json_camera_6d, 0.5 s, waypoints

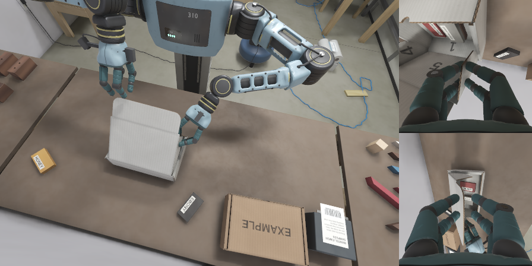R -230 -127 524, -14 74 66, 18 -63 75, 20, tips 18 -18 131, 19 18 131, -19 18 131, -19 -18 131. L -62 28 601, -59 79 17, 81 59 6, 0, tips 18 6 128, 19 -6 131, -19 -8 132, -19 4 130. Base. Camera 1489, 6 -45 -89
{"right": {"position": [-0.230, -0.127, 0.524], "rotation": [-0.975, -0.218, 0.045, 0.177, -0.634, 0.753], "gripper": 0.020, "thumb": [0.018, -0.018, 0.131], "index": [0.019, 0.018, 0.131], "middle": [-0.019, 0.018, 0.131], "ring": [-0.019, -0.018, 0.131]}, "left": {"position": [-0.062, 0.028, 0.601], "rotation": [0.052, -0.173, 0.984, 0.806, 0.589, 0.061], "gripper": 0.000, "thumb": [0.018, 0.006, 0.128], "index": [0.019, -0.006, 0.131], "middle": [-0.019, -0.008, 0.132], "ring": [-0.019, 0.004, 0.130]}, "base": [0.000, 0.000, 0.000]}

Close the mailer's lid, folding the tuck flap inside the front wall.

{"right": {"position": [-0.123, -0.098, 0.520], "rotation": [-0.975, -0.217, 0.046, 0.170, -0.597, 0.784], "gripper": 0.020, "thumb": [0.018, -0.018, 0.131], "index": [0.019, 0.018, 0.131], "middle": [-0.019, 0.018, 0.131], "ring": [-0.019, -0.018, 0.131]}, "left": {"position": [-0.062, 0.029, 0.601], "rotation": [0.048, -0.173, 0.984, 0.804, 0.591, 0.064], "gripper": 0.000, "thumb": [0.018, -0.014, 0.117], "index": [0.019, 0.033, 0.096], "middle": [-0.019, 0.036, 0.092], "ring": [-0.019, -0.029, 0.105]}, "base": [0.000, 0.000, 0.001]}
